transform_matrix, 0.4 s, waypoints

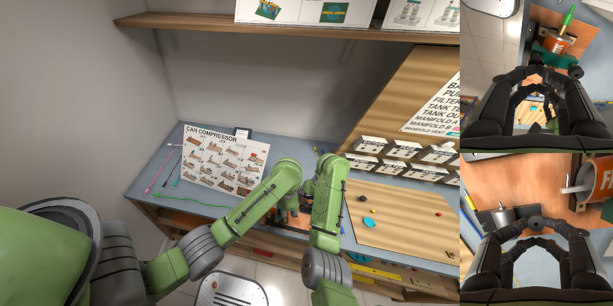R 502 -244 72, 0 0 -100, 12 99 0, 20, tips 18 -18 147, 18 18 147, -18 5 142, -18 -7 143. L 406 -141 142, 7 -25 -97, 97 23 1, 0, tips 18 4 145, 18 -5 145, -18 -5 145, -18 5 145. Base. Camera 107 17 750, 65 15 -74, 23 -97 0
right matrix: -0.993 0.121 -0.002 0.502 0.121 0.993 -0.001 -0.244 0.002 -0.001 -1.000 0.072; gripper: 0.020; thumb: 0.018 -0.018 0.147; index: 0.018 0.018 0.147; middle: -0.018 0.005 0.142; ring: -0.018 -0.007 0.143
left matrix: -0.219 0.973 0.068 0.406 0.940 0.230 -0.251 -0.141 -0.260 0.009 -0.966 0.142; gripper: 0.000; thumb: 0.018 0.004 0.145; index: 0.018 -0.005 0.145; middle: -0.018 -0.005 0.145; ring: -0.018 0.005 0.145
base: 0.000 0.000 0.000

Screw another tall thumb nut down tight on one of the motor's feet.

right matrix: -0.967 0.256 -0.003 0.503 0.256 0.967 0.000 -0.247 0.003 0.000 -1.000 0.071; gripper: 0.005; thumb: 0.018 -0.005 0.141; index: 0.018 -0.001 0.140; middle: -0.018 -0.001 0.139; ring: -0.018 0.000 0.140
left matrix: -0.222 0.973 0.059 0.405 0.940 0.230 -0.253 -0.139 -0.259 -0.001 -0.966 0.130; thumb: 0.019 -0.012 0.137; index: 0.018 0.021 0.131; middle: -0.018 0.019 0.132; ring: -0.018 -0.019 0.132
